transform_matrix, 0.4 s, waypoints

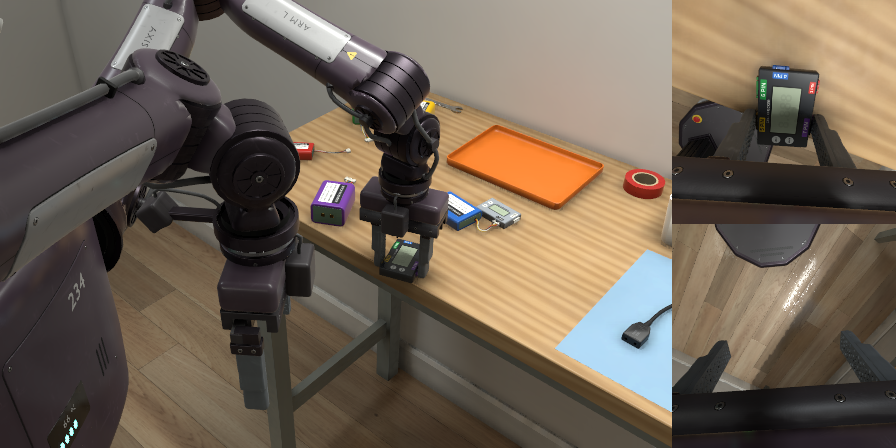R 303 52 179, 0 0 -100, 0 100 0, 110. L 421 388 14, 0 0 -100, 95 -31 0, 55. Camera 424 -413 668, -10 80 -59, 99 11 -2
right matrix: -1.000 0.000 -0.001 0.303 0.000 1.000 -0.003 0.052 0.001 -0.003 -1.000 0.179; gripper: 0.110
left matrix: 0.315 0.949 0.003 0.421 0.949 -0.315 -0.004 0.388 -0.003 0.004 -1.000 0.014; gripper: 0.055

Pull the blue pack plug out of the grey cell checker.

right matrix: -1.000 0.000 -0.001 0.303 0.000 1.000 -0.001 0.053 0.001 -0.001 -1.000 0.179
left matrix: 0.316 0.949 0.003 0.421 0.949 -0.316 -0.004 0.389 -0.003 0.004 -1.000 0.018; gripper: 0.068
